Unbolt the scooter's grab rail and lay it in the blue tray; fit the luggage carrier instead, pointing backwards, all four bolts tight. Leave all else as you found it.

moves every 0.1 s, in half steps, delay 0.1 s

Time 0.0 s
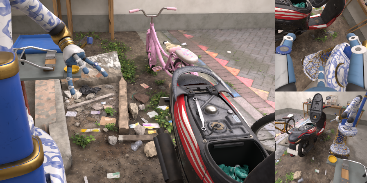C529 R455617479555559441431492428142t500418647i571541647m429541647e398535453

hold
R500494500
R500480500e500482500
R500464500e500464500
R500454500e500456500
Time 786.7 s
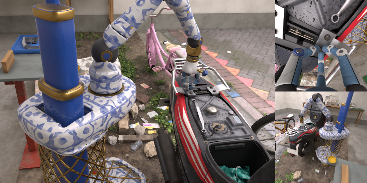C529 R569665557500600500401500510009t500487645i510506645m490505645e523541532

R502500499500620500500
R500500500498620501500
R499500498498620501500
R500500497497620500500
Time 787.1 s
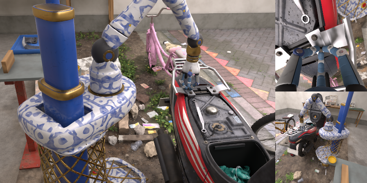C529 R569665557500600500446500584009t500487645i510507646m490506646e520541539

R500500497497618500500t500508496i490491493
R499500498500618500500
R499500498500618500500e484506540
R499500498498618501500
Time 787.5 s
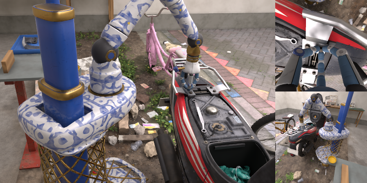C529 R570665557500600501543499590008t500487645i510506646m490506646e517541547

R499500498498618501500
R499500498497618500500
R499500498497618500500
R499500498500620500500
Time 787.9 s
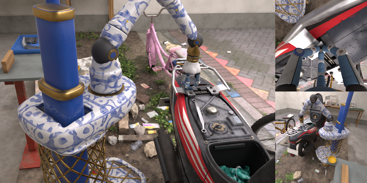C529 R570665557500600500594500534008t500487645i511506646m490506646e513544555

R500500500500618500500
R500500500500620500500e481520543
R500500500499618498500
R500500500497620500500
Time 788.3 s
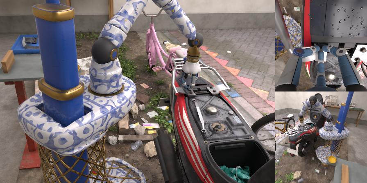C529 R570665557500600500585500447008t500487645i511505645m490505645e510548564

R500500500500618500500
R501500502500618500500
R501500502499620498500
R501500502499618498500
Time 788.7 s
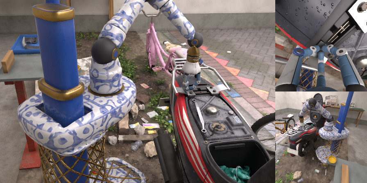C529 R570665557500600500512500401008t500487645i510505645m490505646e507553571

R503500500499618498500e486532536
R503500500500618500500
R503500500499596498500
R503500500499552498500
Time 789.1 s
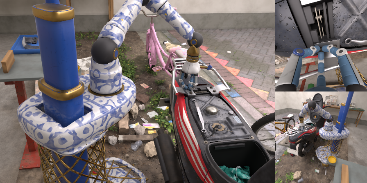C529 R569665557500600500432500427008t500487645i510505645m490506646e504559577

hold
R504500499500500500500
Ri489493493m510492494
hold
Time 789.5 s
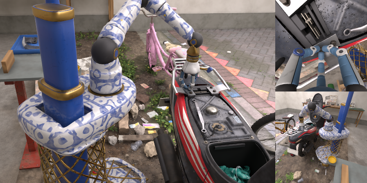C529 R569665557500600500422500437008t500487645i510506645m490506646e504559578

R500500500500500500500
hold
hold
hold
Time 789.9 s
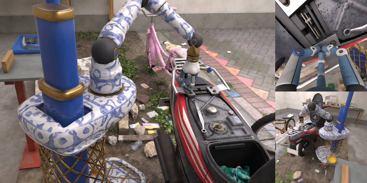C529 R569665557500600500422500438008t500487645i510506645m490506646e504559578

R500500500500500500500
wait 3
Rt500506497i491495495m507494496
Rt500502499i497498499m503498499
Rt500499500i501500500m499500500
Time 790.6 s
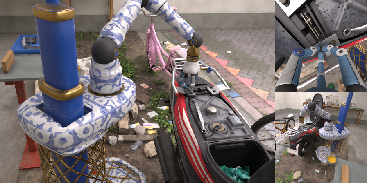C529 R569665557500600500422500438010t500486646i511506646m490506646e504559578

Rt500499500i501501500m499501500
Rt500498500i502501500m498501500
Rt500498500i502501500m498501500
Rt500498500m498501500
Rt500498500i502501500m498501500
R500500500500490500500
R502496499500448500500
R504490499500404500500
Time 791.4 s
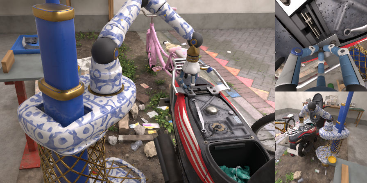C529 R569665557500600500427500431016t500483645i514508646m487507646e504557576

R503488500500386500500m498501500
R500490500500380500500t500499501i501501501m498501501e508468469
R500496500501380502500m498501501e509472468
R500498500501382502500t500499501i501501501
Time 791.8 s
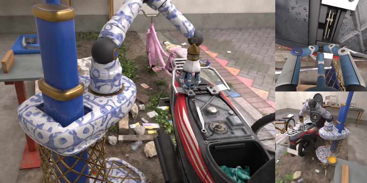C529 R570663557500600499504499400018t500483646i515508646m485508646e506551569

R500498500501382502500i501501500
R497498500501380502500
R500500500501380502500
R500500500503382500500e514482467
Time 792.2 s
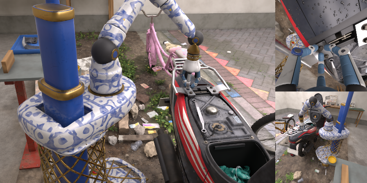C529 R569663557500600500581500441020t500482647i516509646m485509647e510546561

R500498500503382500500
R500500500500382500500
R499500498500380500500
R500498500501382502500
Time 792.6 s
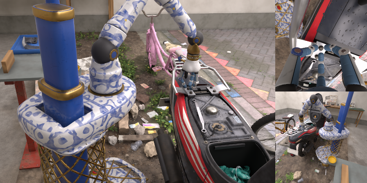C529 R570663557500600500596500526020t500482647i516509646m485509647e513542553

R500498500501382502500
R500500500500382500500
R497500500500382500500
R498500501501382502500
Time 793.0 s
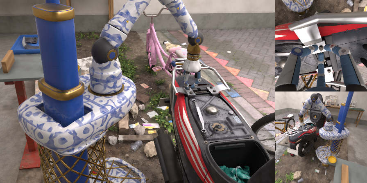C529 R569662557500600500529500596020t500482647i516509646m485509647e516540545

R500500500501382502500e514496470
R500498500501382502500
R500498500500382500500
R500500500502380499500
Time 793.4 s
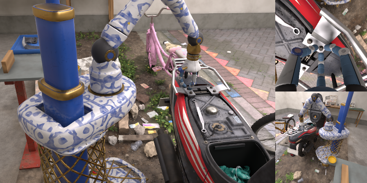C529 R569662557500600500453500588020t500482647i516509646m485509647e519539538

R499502498503382500500
R499502498501384502500
R500506500500382500500
R500508500500390500500e513506475
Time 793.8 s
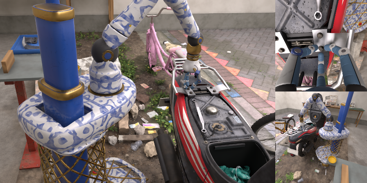C529 R569663557500600500402500518020t500482647i516509646m485509647e523540530

R500508500501432502500
R498506501t500503500i498499500m502499500
R500504500t500505500i496498500m504498500
R500502500502500499500t500505500
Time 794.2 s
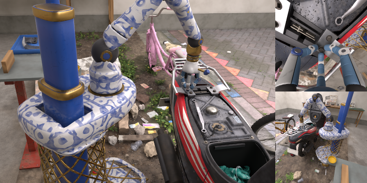C529 R569664557500600500403500477018t500483647i515509646m485508647e525541529

Rt500505500i496497500m504498500
Rt500502499i499499499m502499499
R497502500t500505498i494496497m506496497
Rt500509495i489494493m511494493
Rt500511494i487493492m513493492
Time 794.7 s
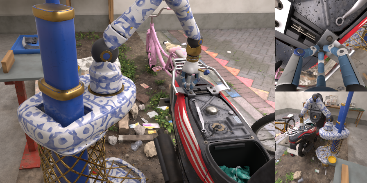C529 R569664557500600501403500476011t500487647i512507646m489506646e524541528

R499500498498508501500i488493493
R499500498498550501500
R499500498498596501500
R499500498499616498500i488496494m510492494
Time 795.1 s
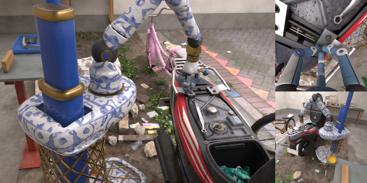C529 R569665557500600500400500501007t500488646i511504645m492507645e523541531

R499500498499620498500
R499500498498622501500
R499500498498620501500
R499500498498622501500e483502541
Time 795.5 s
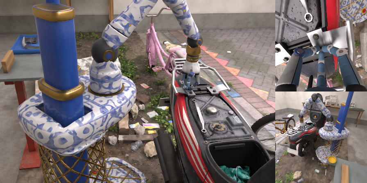C529 R569665557500600500438500579007t500488646i510505645m491506645e520541539

R499500498500620500500
R500500500499622498500
R499500498497622500500i490496495m510491494
R499500498498622501500
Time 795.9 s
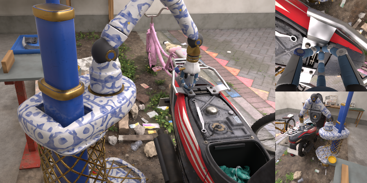C529 R570665557500600500534500594007t500488646i510505645m491506646e517541547

R500502500500622500500
R498502501500618500500
R498500501498620501500e483514544
R498502501498620501500m509490493
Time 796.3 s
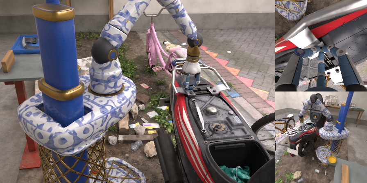C529 R570665557500600500591500542007t500488646i510506645m491506646e514544555

R498502501499620498500
R498500501499620498500
R500500500500620500500
R500500500500618500500
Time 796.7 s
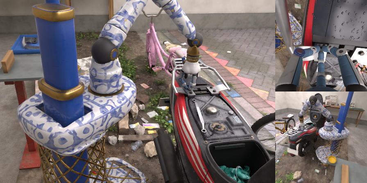C529 R570665557500600500590500455007t500488646i510506645m490506646e510547563

R501502502500620500500e481526543
R500502503499620498500
R500500503499618498500
R501502502500620500500
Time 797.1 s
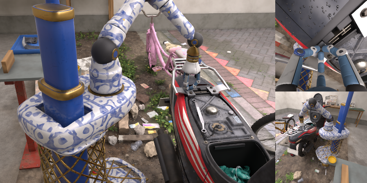C529 R569665557500600500521500402007t500488645i510506645m490506646e506552571

R501502502500620500500
R501502502500618500500e486534536
R501502502499610498500
R501502502499568498500
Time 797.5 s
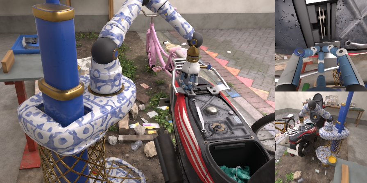C529 R569665557500600500438500422007t500488645i510506645m490506646e504559578

R501500502500526500500
hold
hold
Rt500506497i492496496m507492495
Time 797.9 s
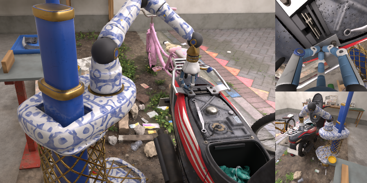C529 R570665557500600500422500437010t500487646i511507646m490507646e503560579

Rt500502499i497499499m503497499
Rt500499500i501500500m499500500
Rt500499500i501501500m499501500
Rt500498500i501501500m498501500
Rt500497500i502501500m498501500
R500502500m497501500
Ri502501500
R500500500500492500500i502501500
R500496500500450500500i503501500m498501500
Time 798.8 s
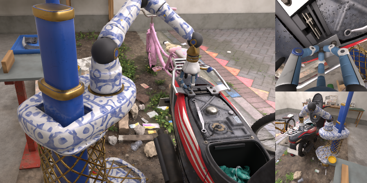C529 R570665558500600500428500431015t500485645i513508645m487508646e503559578

R500490500500406500500t500498500i501500500
R500488497500386500500
R502490499500382500500t500498501i501500501m499501501
R500494500501382502500m498501501e511474470
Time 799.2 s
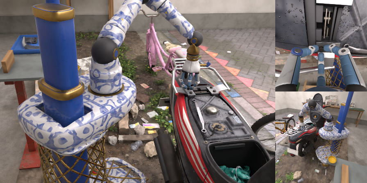C529 R570663558500600500504500400019t500483646i515509646m485509646e505552572

R500498500501382502500
R500500500500380500500
R499498498500380500500
R499498498500384500500
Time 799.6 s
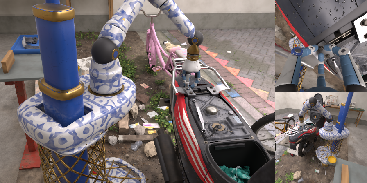C529 R569663557500600500574500433020t500482646i516509646m484509646e508547564

R500500500501384502500t500499500
R500500500501382502500
R500500500501380502500
R500498500500380500500e514488470
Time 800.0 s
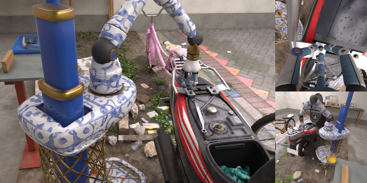C529 R569663557500600500597500526021t500481646i516509646m484509646e512543556

R500498500500382500500
R499500498501382502500
R500500497501382502500
R500498500501382502500
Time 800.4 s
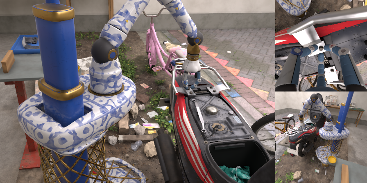C529 R569662557500600500549500587021t500481646i516509646m484509646e515541548

R498500501500382500500
R500500500500382500500
R500498500501384502500e512496471
R500498500501380502500
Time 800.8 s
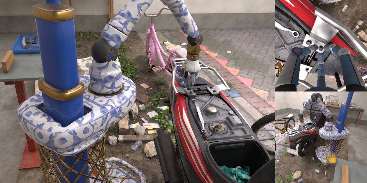C529 R569662557500600500464500593021t500481646i516509646m484509646e518540541

R500500500503380500500
R500502500503380500500
R499504498500384500500
R499506498500382500500
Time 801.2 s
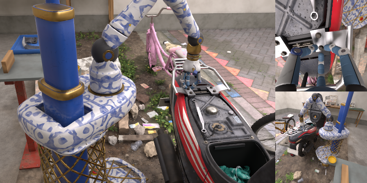C529 R569663557500600500404500529021t500481646i516509646m484509646e522540533

R500506500502390499500
R500506500503430500500
R500508500t500502500i498499500m502499500
R500506500500498500500t500505500i496498500m504498500
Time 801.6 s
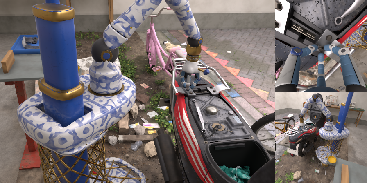C529 R569664557500600500403500476021t500482646i515509646m484509646e525541529

hold
Rt500505500i496498500m504498500
Rt500501500i499499500m501499500
Rt500504498i494497497m505497497
Rt500508496i489494494m510494494
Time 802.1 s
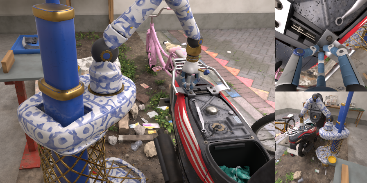C529 R569664557500600500403500477012t500486647i512507647m488507646e524541529

Rt500510495i487493492m512493493
R500500500500508500500
R500500500500548500500
R500500500498592501500
